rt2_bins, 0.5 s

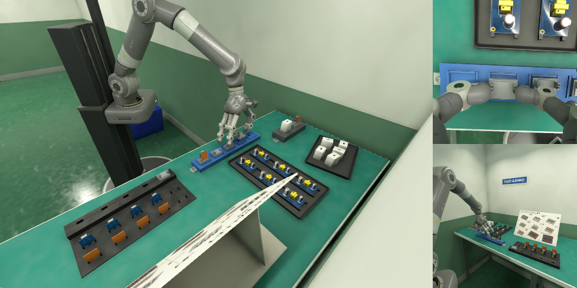R 638 -258 72, 17 -21 -96, -77 -64 0, 28, tips 0 -29 158, 30 101 173, 0 23 160, -30 101 173. Base. Camera 530 -987 564, 0 80 -61, 100 0 0

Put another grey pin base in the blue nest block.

0 128 128 120 129 129 128 233 128 128 128 128 128 128 128 128 128 128 128 128 128 128 128
